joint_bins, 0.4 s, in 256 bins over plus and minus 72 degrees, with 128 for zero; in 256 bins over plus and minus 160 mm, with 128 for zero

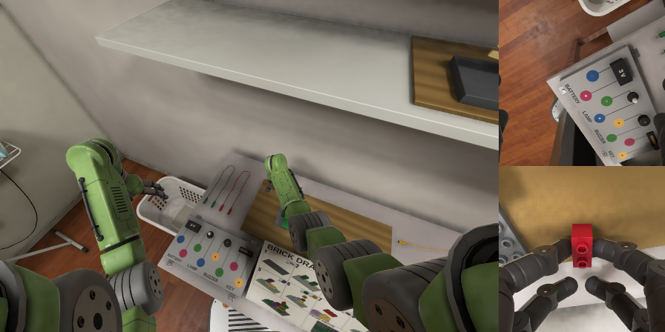R joints -8 24 6 48 144 79 119, 612 -178 32, 23 -18 -96, 63 78 0, 13, tips 19 -14 147, 18 15 147, -18 10 147, -18 -12 146. L joints 23 -33 86 62 115 154 -146, 410 338 283, 0 0 -100, 54 -84 0, 126, tips 18 74 147, 18 -74 147, -18 -74 147, -18 74 147. Torso joints 823. Base. Camera 106 -3 900, 58 -3 -81, -5 -100 0

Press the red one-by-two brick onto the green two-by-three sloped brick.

128 128 128 128 128 128 128 29 128 128 128 128 127 127 128 123 127 128 133 127 128 128 128 128 128 128 128 255 128 128 128 128 128 128 128 128 128 128 128 128 128 128 128 128
